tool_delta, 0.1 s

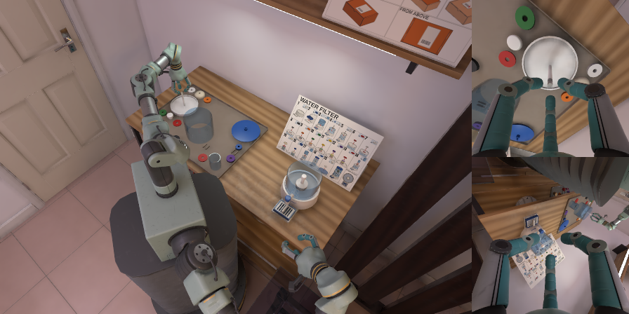R 176 968 348, -28 64 71, -23 -76 60, 40, tips 0 -28 147, 24 14 147, -24 14 147. L -317 1128 1280, 0 100 0, -42 0 91, 29, tips 0 22 147, 19 -11 146, -20 -11 146. Base. Camera 1268, -1 81 59, 100 2 0

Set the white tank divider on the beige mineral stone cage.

R500500500t500499501i500500500m499500500 L500499528500500500493t500496500i498501500m502501500 B500500500
